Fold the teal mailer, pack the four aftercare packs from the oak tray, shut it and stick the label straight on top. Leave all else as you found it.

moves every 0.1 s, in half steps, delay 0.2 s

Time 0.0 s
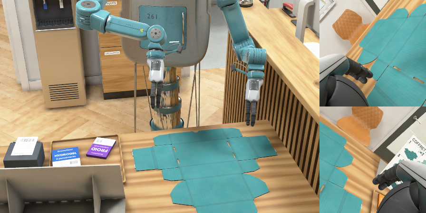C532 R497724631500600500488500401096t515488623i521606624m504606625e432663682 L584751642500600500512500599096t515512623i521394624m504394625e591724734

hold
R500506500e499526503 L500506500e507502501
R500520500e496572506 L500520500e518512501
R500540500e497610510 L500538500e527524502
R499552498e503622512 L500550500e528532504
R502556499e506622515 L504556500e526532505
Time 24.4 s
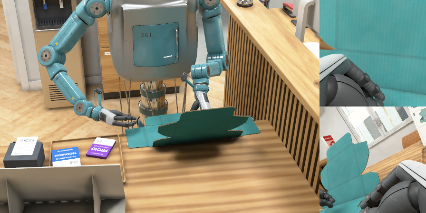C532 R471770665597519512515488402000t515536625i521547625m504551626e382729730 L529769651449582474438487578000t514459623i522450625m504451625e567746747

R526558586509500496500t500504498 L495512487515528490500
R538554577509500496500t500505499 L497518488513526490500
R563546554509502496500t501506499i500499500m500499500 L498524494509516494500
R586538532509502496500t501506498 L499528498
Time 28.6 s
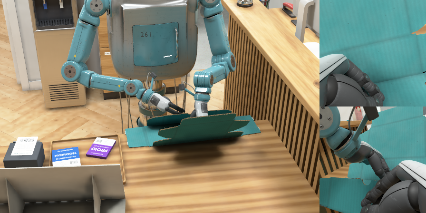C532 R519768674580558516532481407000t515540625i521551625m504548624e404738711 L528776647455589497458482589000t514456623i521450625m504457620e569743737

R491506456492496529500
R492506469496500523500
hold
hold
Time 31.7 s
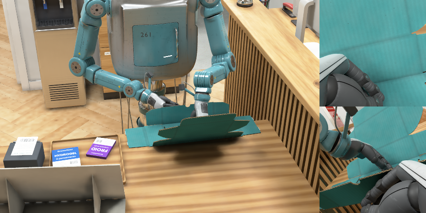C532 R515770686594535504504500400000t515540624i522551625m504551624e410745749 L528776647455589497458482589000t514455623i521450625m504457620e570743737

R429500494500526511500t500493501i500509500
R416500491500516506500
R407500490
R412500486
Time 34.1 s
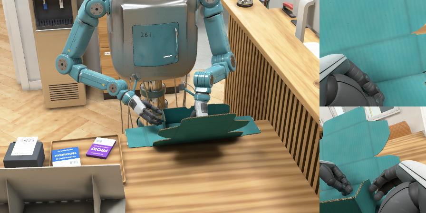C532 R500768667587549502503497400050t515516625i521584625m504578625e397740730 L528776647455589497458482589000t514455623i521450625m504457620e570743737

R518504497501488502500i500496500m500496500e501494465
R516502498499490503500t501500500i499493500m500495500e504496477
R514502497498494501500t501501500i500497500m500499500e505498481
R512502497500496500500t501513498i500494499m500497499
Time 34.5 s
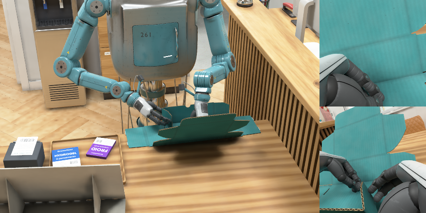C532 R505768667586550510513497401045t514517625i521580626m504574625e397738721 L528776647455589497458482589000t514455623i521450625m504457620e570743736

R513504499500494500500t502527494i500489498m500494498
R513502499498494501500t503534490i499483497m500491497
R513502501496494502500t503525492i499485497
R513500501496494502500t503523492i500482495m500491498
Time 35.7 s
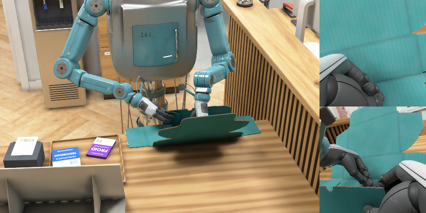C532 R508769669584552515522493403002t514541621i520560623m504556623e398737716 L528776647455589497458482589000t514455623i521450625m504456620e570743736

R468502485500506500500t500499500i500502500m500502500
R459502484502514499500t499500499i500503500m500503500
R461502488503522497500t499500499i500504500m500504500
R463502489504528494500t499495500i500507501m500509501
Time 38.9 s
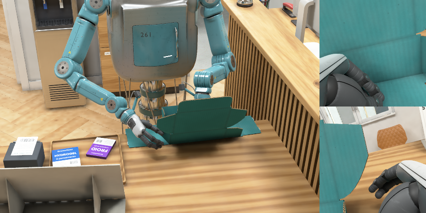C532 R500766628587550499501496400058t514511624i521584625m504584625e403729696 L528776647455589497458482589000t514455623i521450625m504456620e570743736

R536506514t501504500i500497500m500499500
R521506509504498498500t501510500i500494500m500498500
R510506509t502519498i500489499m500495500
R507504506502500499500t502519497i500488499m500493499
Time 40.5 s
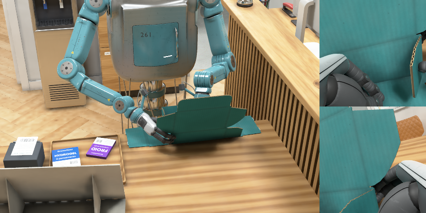C532 R509767634588548508509500400037t515521624i521573625m504573625e407729694 L528776647455589497458482589000t514455623i521450625m504456620e570743736

R510508509501498497500t501514498i500492499m500495499
R509508507i500492499
R510508504499498498500i500493499m500496500
R512508504499498498500t501506499i500492499m500497500
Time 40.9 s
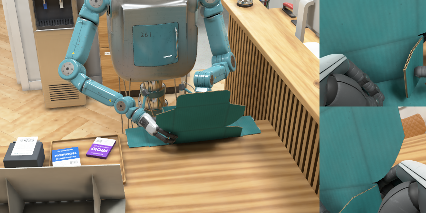C532 R511768636588546509510500400025t515530623i521570625m504570624e408730695 L528776647455589497458482589000t514455623i521450625m504456620e570743736

R514508503501496497500t500506499i499491498m500496500
R513506499501496497500t500506498i499491498m500496499
R513504495500496496500t501507498i500491498m500496499
R512504493500496496500t501507498m500496499
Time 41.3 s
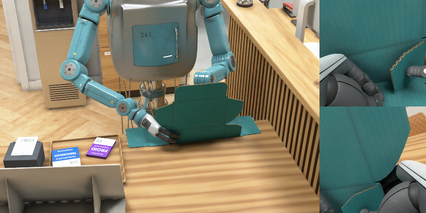C532 R513769636589545511512500401013t515536622i521563624m504566624e410730694 L528776647455589497458482589000t514455623i521450625m504456620e570743736

R510502494501496497500t501506499i500494499
Rt501506499i500494499m500497500
R504500498497500499500t501507498i500493498m500497500
R503502503488502498500t501508498i500492498m500496500
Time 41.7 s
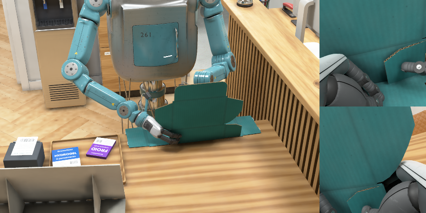C532 R515769636589543513514500401005t515540621i521560624m504562623e411728691 L528776647455589497458482589000t514455623i521450625m504456620e570743736

R503504507482504499500t501505498i500495498m500498499
R502504510478504500500t500501500i500499500m500501500
R499504509478504500500t500499500i500499500m500502500
R499506509478504500500i499500500m500503500
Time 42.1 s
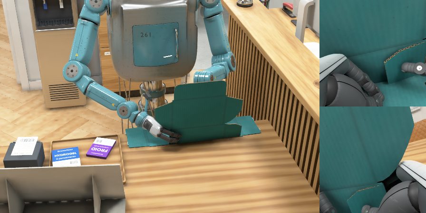C532 R514769636590543506512489401004t516541621i521561624m504560623e412734698 L528776647455589497458482589000t514455623i521450625m504456620e570743737

R497506510477504501500i500498499m500501500
R498508512477504501500t500499500i500497499m500501500
R498508512478504500500t499496500i500498498m500503500
R496508512478506500500t499485502i500505499m500511501 L499528507
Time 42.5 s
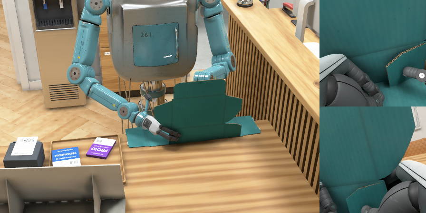C532 R514770638590544496509473404010t516540621i521566625m504563624e415740707 L528776647455589497458482589000t514455623i521450625m504456620e570743737

R496510512478506500500t499480502i500506499m500513501
R499520507t500479502i500506500m500508501
R502526504t500484501i500503501m500501501
R500532500t500489501i500502501
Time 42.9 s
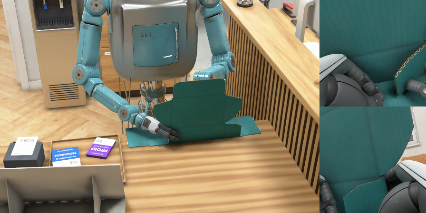C532 R513772639590542489507461408039t515521624i521575625m504575625e419744714 L528776648455589496458483589000t514455623i521450625m504456620e570743737

R500530500498500501500t500502500m500501500
R501524502t498511499i500495499m500500499
Rt494517498i500489499m500498499
Rt494521496i500484498m500495499
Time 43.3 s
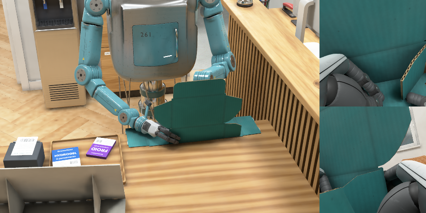C532 R513775639590541489506460408042t521519624i521578625m504574625e421744714 L528776648455589496458482589000t514455623i521450625m504456620e570743737

Rt495514497i500486498
Rt497505499i500492499m500496500
Rt499496502i500497500m500500501
Rt500492502i500499500
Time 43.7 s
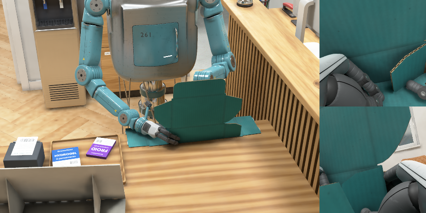C532 R513776639590541488506460408019t515536621i521570624m504569624e421744714 L528776648455589496458482589000t514455623i521450625m504457620e570743737

Rt500491502i500501500m500503500
Rt499491502i500501500m500503500 Le469512515
Le443518523
Rt498492502i500500501 Le430518524
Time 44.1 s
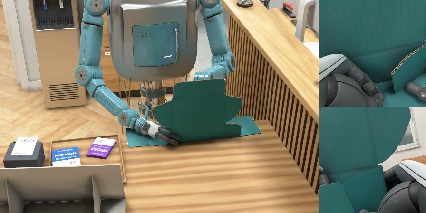C532 R513776639590541488506460408025t517532623i521573625m504571625e421744714 L528776648455589497458482589000t514455623i521450625m504457620e567744738

Le427516523
Le430512520
Ri500499500 Le452506515
hold
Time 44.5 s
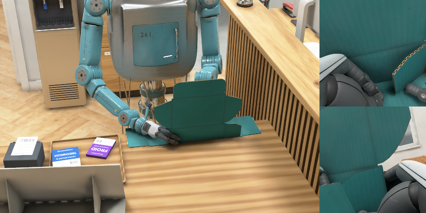C532 R513775639590541488506460408028t517531623i521576626m504572625e421744714 L528776648455589497458482589000t514455623i521450625m504457620e553747741

Rt497493501
hold
Rm500501501
L503526507503500501500t504475487
R502512504 L516520513496500510500t503483492i499513494m500498502e527506530
R502512506 L532514521487498522500t502501499i500495500m499490503e555506551
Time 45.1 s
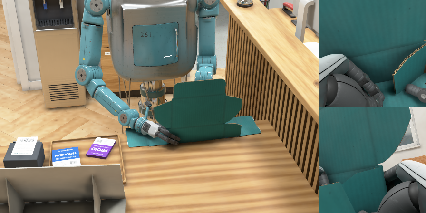C532 R513775639590541488506460408029t517530623i521576626m504573625e421744714 L528776648455589497458482589000t514455623i521450625m504457620e551747741

R500510506 L547504526483498526500t500513502i499491500m499482505e572502561
R500510506 L549496525479498528500t499515502i498488501m499483505e574496561
L545490521479498528500t499513502i500491500m500483505e563494559
L542488519480498530500i500495500m501483504
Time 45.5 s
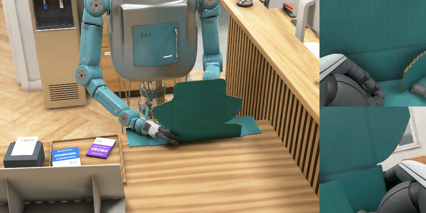C532 R513776640590541488506460408029t519530623i521575626m504573626e421744715 L534775651442581488461486591000t516461623i522444625m504450621e564747752

L542484519478498531500i499498500m501486503
L542484519477500529500m500497501
L540484518479500528500m500504500
L544484519478498526500m500506499
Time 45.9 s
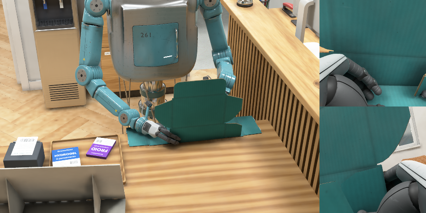C532 R513776640590541488506460408029t519530623i521575626m504573626e421744715 L542772655427564476462492592021t515470624i521437626m505430626e575745763

L562490525474496521500
L581498530472492516500e526480543
L590502530472490511500e487498538
L590500530470490510500
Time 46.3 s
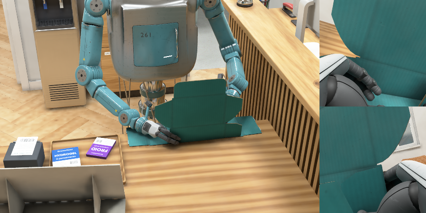C532 R513776640590541488506460408029t519530623i521575626m504573626e421744715 L553768659418545465461502592019t515470624i521437626m505436625e584740771

L587500534470492510500
L583500540471492509500
L562502557479494506500
L535504574488498503500
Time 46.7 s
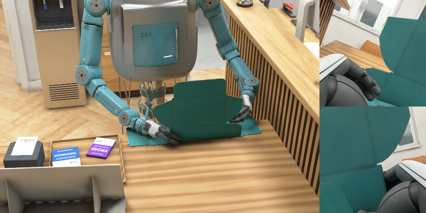C532 R513776640590541488506460408029t519530623i521575626m504573626e421744715 L573768666418530451454518587019t515470624i521437626m505436625e575743775

L509506587
L489506589
L469508584
L453510575e457480565
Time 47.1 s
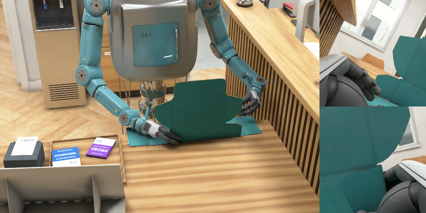C532 R513776640590541488506460408029t519530623i521575626m504573626e421744715 L579768682419525447452524584018t515470624i521437626m505436625e570741786

L434512555e466478559
L424512531e472480544
L452510494e491496510
L488508466t500502500i500498500m500498500e509510479
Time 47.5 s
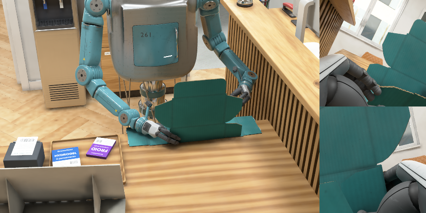C532 R513776640590541488506460408029t519530623i521575626m504573626e421744715 L568770696419525447452523584018t515470624i521437626m505436625e562737798

L506504461e517514472
Rt496494501 L507498469t500503500i500497500
L504496477t500503500i500497500m499496500
L502496478
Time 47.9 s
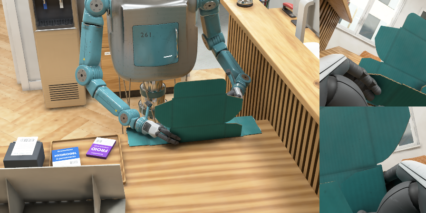C532 R513776640590541488506460408029t519530623i521575626m504573626e421744715 L564771691419524447452523585021t515471624i521435626m505435625e564739794

L499498481t500504500i500496500m499493500
L497498482t500502500i500498500
L496500484t500505500i500495500m500492501
L496500484t500502500m501495501
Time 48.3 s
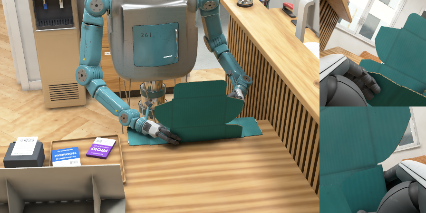C532 R513776640590541488506460408029t520530623i521575626m504573626e421744715 L564771686419524447452523585029t515475624i521432626m503431625e565740791

L494500485t500506500i500492499m501492500
L493500488t500502500i500494500m501496500
L489502489t501506500i501491500m501493500
L487502488t501503500
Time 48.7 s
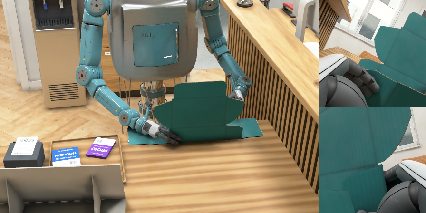C532 R513776640590541488506460408029t520530623i521575626m504573626e421744715 L564770683419524447452523584039t515479624i521427625m504423625e565741789

L482500483500500500500t500505500i501492500m500494500
R499508503 L476498479i500493500m499500500
L466498475
L458500476t500501500i499500500m500502500
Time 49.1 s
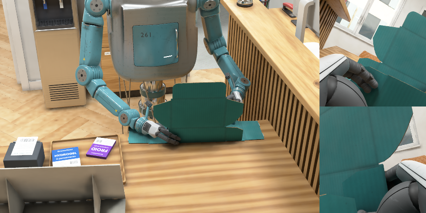C532 R513776640590541488506460408029t520530623i521575626m504573626e421744715 L561771681419524447452523584051t515484624i522419625m505418625e564742788

L458500482i500504500m500501500e497502497
L463502489t500497500i500503500m500502500e507498501
L476502495t500496500i500505500m500504500e507498501
L485502495t500496500i500505500m500504500
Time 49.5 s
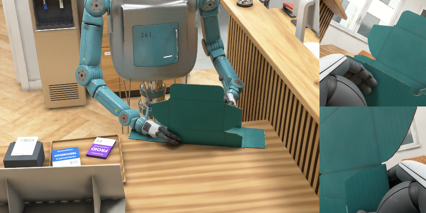C532 R513776640590541488506460408030t520529623i521576626m504573626e421744715 L552770676419524447452524584051t515485624i521418625m504421625e563742787

L488500496t500496500i500505500m500504500
L490500497t500496500i500505500m500504500
L491500499t500496500i500504500m500503500
L489502500t500496500i500504500m500504500
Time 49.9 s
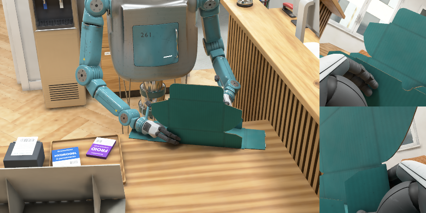C532 R513776640590541488506460408030t520529623i521576626m504573626e421744716 L549770676419524447452524584040t515481624i521424625m504427625e562742787

L490500502t500496500i500504500m500503501
L490500502t500496500i500504500m500504501e506496504
L491500504t500496500i500504500m500503500
L493500505t500496500i500504500m500505500
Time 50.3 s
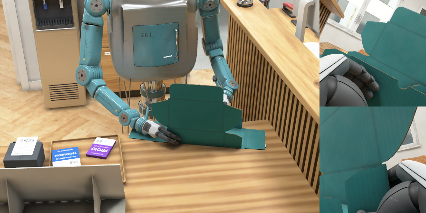C532 R513776640590541488506460408030t520529623i521576626m504573626e421744716 L547770676419524447452523584031t515476624i521429625m504432625e562742787

L495498504t500495500i500504500
L495498504i500504500
Lt499500500i500501500m500499500
L503502501t500499499m500501500
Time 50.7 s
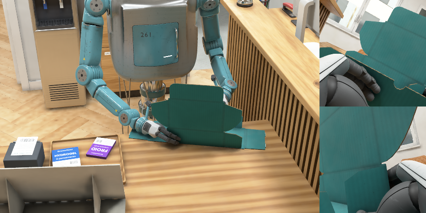C532 R513776640590541488506460408030t520529623i521576626m504573626e421744716 L546770677419525447452524584021t515471625i521434625m504437625e562742788

L522502500t500504500i500495500m500495500
L541500501500498500500t500513501i500487501m500486501
L550500501502492499500t500519500i500483500m500484500
L549500504502484499500t500516500i500486500m500487500
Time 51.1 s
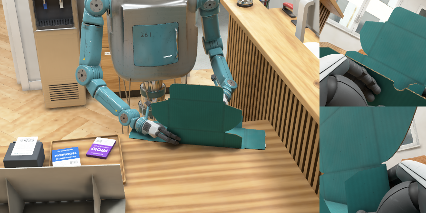C532 R513776640590541488506460408030t520529623i521576626m504573626e421744716 L548770677419525447452523584023t515472624i521432625m504435625e563741788

L549500504503480501500m500487499
L545500505503478501500i500494500m500493500
L528500504502486499500i500498500
L509500501
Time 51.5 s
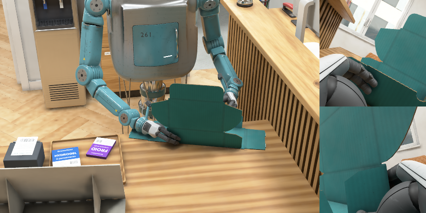C532 R513776640590541488506460408030t520529623i521576626m504573626e421744716 L559770678426525438442522579058t515490625i521417625m504417625e561741790

L502500499
hold
Rt496496501 L504500500t500502500i500498500m500499500
R497508499t499498500i500499500 L531500496
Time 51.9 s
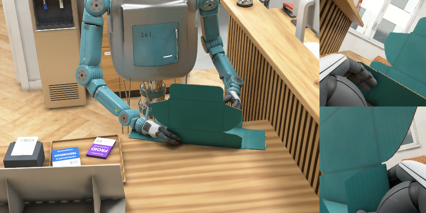C532 R513776640590541488506460408030t520529623i521576626m504573626e421744716 L562770678428526435439522576060t515491625i521416625m504415625e561741791

R498506496t500499500i500501500m500501500 L562500492499502503500e544502480
Rt499498500i500502500m500502500 L576500491497504503500m500499500e554500474
R500502496t499499500i500501500m500501500 L577500488496504502500e550500469
R500502494t498498500m500501500 L572500480498504501500e544502460
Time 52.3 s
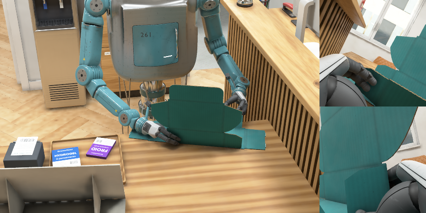C532 R513776640590542488506460408032t522529623i521577626m504574626e421744715 L572770677427524436440522577063t515492625i521414625m504414625e568741788

R499500492t498496500i500502500m500503500 L561500469498504501500e541504451
Rt496486501i500509500m500508500 L534500450498504501500
R500500494t494489501i500504500m500501500 L502502436499504503500
Rt493482501i500507500m500504500 L472502442499504503500
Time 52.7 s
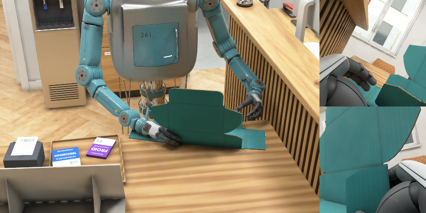C532 R513776638590542488506460408039t521525623i521580626m504578626e421744714 L584770670425522438442523578063t515492625i521414625m504414625e577742777

R498504496t491484501i501502500m500501500 L449502460498504501500
R498504496t490477499i501508499m500508499 L436500485498504501500
R499504498t489475498i501507499 L432500504496504502500
R498502501t488475498 L456500509
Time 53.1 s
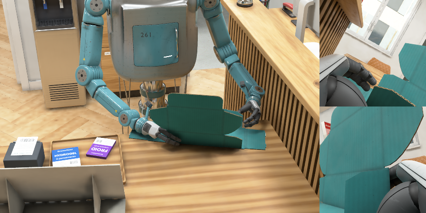C532 R513774637590541488506460409053t520517624i521587626m504582626e421743713 L575770661422520440445523580063t515492625i521414625m504414625e574744771

R499498503t488477497i500502500m500502500 L485500506
Rt491484498i500496500 L501502508
Rt495500500i500495501m500498500 L504500516
R499506503t496512500i500491501m500495500 L504500520
